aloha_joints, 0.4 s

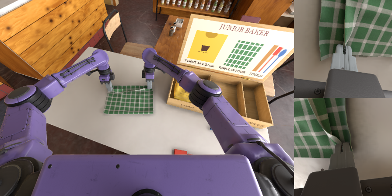R joints 71 0 102 44 -62 -117 -9, 557 -16 21, -26 0 -97, 97 0 -26, 2. L joints 73 39 95 75 -55 -114 -17, 535 239 28, -25 0 -97, -97 -1 25, 3. Torso joints 701. Base. Head 0 60. Camera 117 0 639, 50 0 -87, 0 -100 0
[1.278, 0.687, 1.652, 1.302, -0.960, -1.982, -0.301, 0.03, 1.242, 0.006, 1.776, 0.759, -1.086, -2.039, -0.150, 0.02, 0.701, 0.000, 0.000, 0.000, -0.001, 1.052]

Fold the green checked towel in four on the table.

[1.280, 0.688, 1.652, 1.303, -0.959, -1.982, -0.301, 0.45, 1.242, 0.006, 1.776, 0.759, -1.085, -2.041, -0.150, 0.01, 0.701, 0.000, 0.000, 0.000, -0.001, 1.049]
